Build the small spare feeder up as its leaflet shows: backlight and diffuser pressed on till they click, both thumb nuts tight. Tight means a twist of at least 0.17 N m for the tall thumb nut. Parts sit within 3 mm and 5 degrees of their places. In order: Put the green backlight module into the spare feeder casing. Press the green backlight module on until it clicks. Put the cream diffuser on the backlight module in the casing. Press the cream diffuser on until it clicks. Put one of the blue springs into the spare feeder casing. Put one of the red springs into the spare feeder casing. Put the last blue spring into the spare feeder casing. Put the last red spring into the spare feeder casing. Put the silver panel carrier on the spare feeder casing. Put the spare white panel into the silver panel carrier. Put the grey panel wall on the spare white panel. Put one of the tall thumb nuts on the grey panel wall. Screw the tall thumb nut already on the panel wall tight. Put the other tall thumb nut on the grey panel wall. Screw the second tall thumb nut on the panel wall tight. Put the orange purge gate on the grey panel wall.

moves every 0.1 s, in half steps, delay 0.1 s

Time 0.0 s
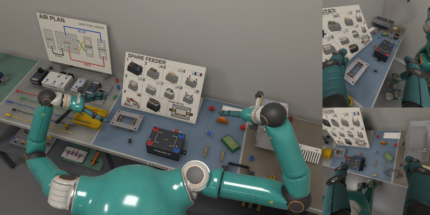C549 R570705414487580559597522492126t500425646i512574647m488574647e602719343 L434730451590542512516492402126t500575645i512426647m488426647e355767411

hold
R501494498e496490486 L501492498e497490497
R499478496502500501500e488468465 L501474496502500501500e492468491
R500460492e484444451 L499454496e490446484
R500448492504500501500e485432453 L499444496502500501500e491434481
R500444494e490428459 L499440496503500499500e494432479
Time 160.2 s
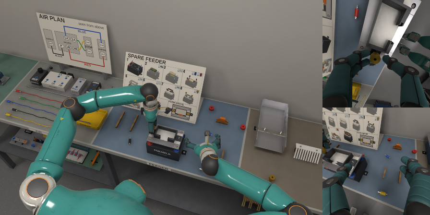C549 R538749419499557582600500502112t500434645i512564647m488564646e588698318 L485757443500600500508500400028t500523645i512478647m488478647e412703427

L502500501500394500500i500501500
L502500501500396500500
L502500501502396501500
L501500503502394501500
L501500503500396500500
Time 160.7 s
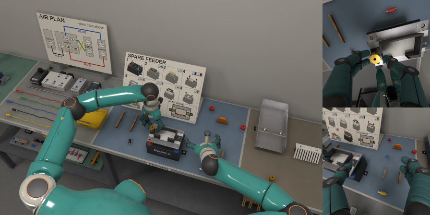C549 R538749419499557582600500502112t500434645i512564647m488564646e588698318 L485757443500600500587500451028t500523645i512478647m488478647e412702426

L499500504499394502500
L499500504499394502500
L499500502502396501500
L499500502502394501500
L497500501500394500500
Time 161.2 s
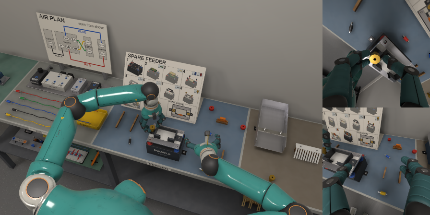C549 R538749419499557582600500502112t500434645i512564647m488564646e588698318 L485757444500600500585500553028t500523645i512478647m488478647e412701426

L497500501499394502500
L498500499499394502500
L500500500502396501500
L498500499502396501500
L498500499500394500500
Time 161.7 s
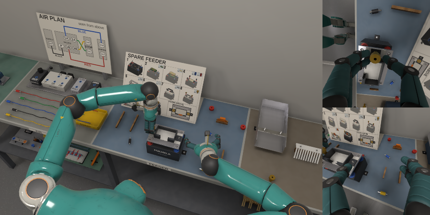C549 R538749419499557582600500502112t500434645i512564647m488564646e588698318 L485757444500600500503500600028t500523645i512478647m488478647e412699426

L498500499500394500500
L498500499499396502500
L498498499499394502500
L499500497502394501500
L499500497502400501500e499484497
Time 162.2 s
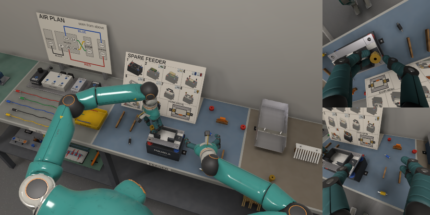C549 R538749419499557582600500502112t500434645i512564647m488564646e588698318 L484756444500600500425500566028t500523645i512478647m488478647e412698426

L499500497500420500500
L500498500500442500500
L500500500500470500500
L500500500500490500500
hold
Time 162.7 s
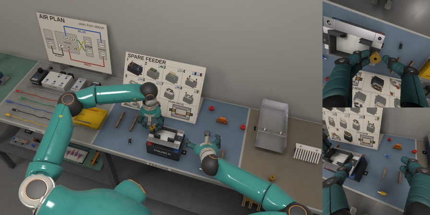C549 R538749419499557582600500502112t500434645i512564647m488564646e588698318 L484756443500600500400500507028t500523645i512478647m488478647e412695426

hold
Lt500496501i500506500m500505500
hold
Lt500496500i500506500m500505500
Lt500494500i500506500m500505500
Lt500494500i500501500m500505500
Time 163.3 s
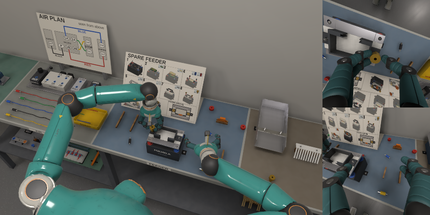C549 R538749419499557582600500502112t500434645i512564647m488564646e588698318 L484756443500600500400500507020t500520646i512483647m488482647e412695426

Lt500499500i500502499m500501500
Lt500493497i500507497m500505498
Lt500487494i500513495m500511496
Lt500485493i500514495m500512495
Li500514495m500513495
L499500502500510500500t500485493
L499500502500530500500i500514495
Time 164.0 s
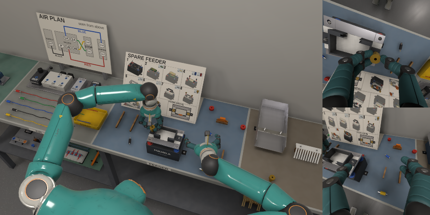C549 R538749419499557582600500502112t500434645i512564647m488564646e588698318 L484757443500600500400500507015t500517645i512485647m488484647e412695426

L500500500500556500500
L502500501498582499500t500484493m500513495
L502500501498600499500
L501500503500606500500i500514495
L502500501500608500500t500483493m500513495
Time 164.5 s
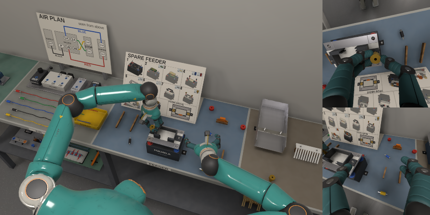C549 R538749419499557582600500502112t500434645i512564647m488564646e588698318 L484757444500600500421500561015t500517645i512485647m488485646e412697426

L502500501500606500500
L502502501499606497500
L504502501499606497500
L503500499500606500500
L503500499500606500500
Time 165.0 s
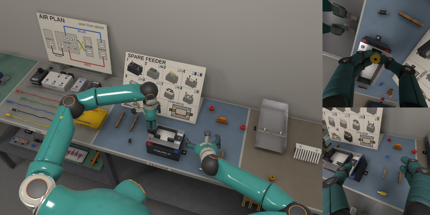C549 R538749419499557582600500502112t500434645i512564647m488564646e588698318 L485757444500600500517500599015t500516645i512485647m488485646e412700426

L503502499498608499500
L503502499499608497500
L503502499501606498500
L503502497500606500500
L503500497500606500500
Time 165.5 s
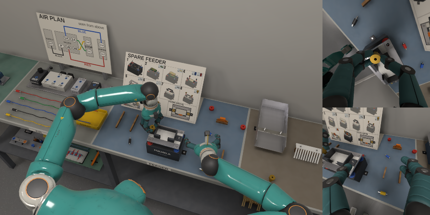C549 R538749419499557582600500502112t500434645i512564647m488564646e588698318 L485757444500600500588500548015t500516645i512485647m488484646e412701426

L501500496498608499500
L501502498499608497500
L501502498499606497500
L499500497498606499500
L499502497500606500500
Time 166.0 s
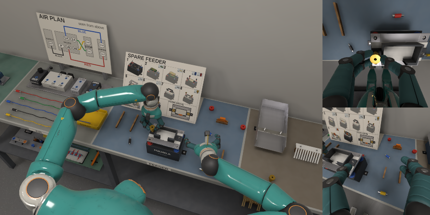C549 R538749419499557582600500502112t500434645i512564647m488564646e588698318 L485757443500600500583500445015t500516645i512485647m488484646e412703427

L499502497501606498500
L498502499498606499500
L498502499498606499500
L498502499498606499500
L497502501500606500500
